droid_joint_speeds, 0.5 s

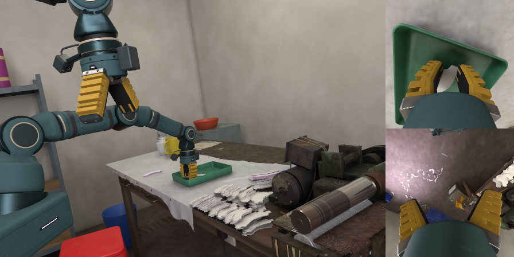R joints -31 23 -10 100 -16 66 30, 499 -58 1107, 0 0 -100, 0 100 0, 87. L joints 63 66 2 37 -14 66 -5, 363 761 745, -6 -8 -99, -79 61 0, 26. Torso joints 77. Camera 745 -502 1132, -25 96 -13, 96 23 -16

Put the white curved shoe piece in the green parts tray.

[0.00, 0.00, 0.00, 0.00, 0.00, 0.00, 0.00, 0.00, 0.00, 0.01, 0.00, 0.00, 0.00, -0.01, 0.00, 0.77, 0.000]
